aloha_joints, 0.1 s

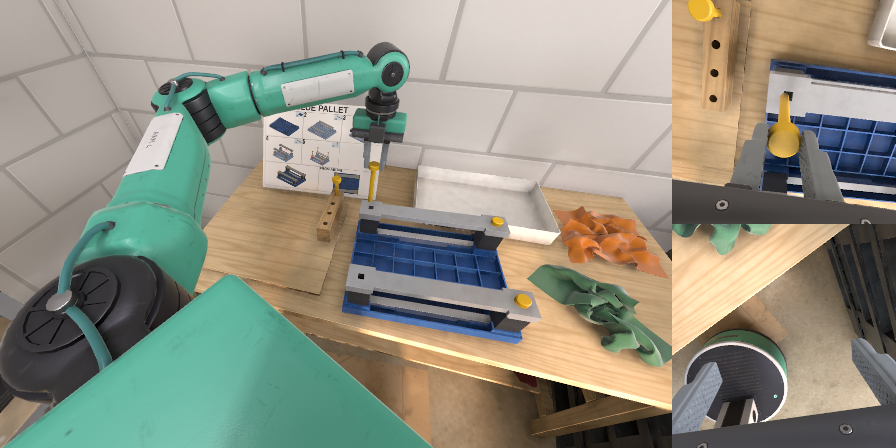R joints 91 64 -81 105 -87 100 -138, 549 -372 1044, 0 0 -100, 0 -100 0, 110. L joints 95 54 -86 96 94 -99 68, 603 327 1057, 0 0 -100, 42 -91 0, 26. Torso joints 622. Base. Head 39 46. Camera 111 50 1416, 54 44 -72, 63 -78 0
[1.665, 0.936, -1.493, 1.671, 1.644, -1.722, 1.180, 0.24, 1.595, 1.110, -1.420, 1.834, -1.515, 1.737, -2.412, 1.00, 0.622, 0.000, 0.000, 0.000, 0.681, 0.800]

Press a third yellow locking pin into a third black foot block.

[1.640, 0.925, -1.477, 1.678, 1.633, -1.715, 1.195, 0.00, 1.591, 1.112, -1.423, 1.837, -1.518, 1.730, -2.411, 1.00, 0.626, 0.000, 0.000, 0.000, 0.680, 0.800]
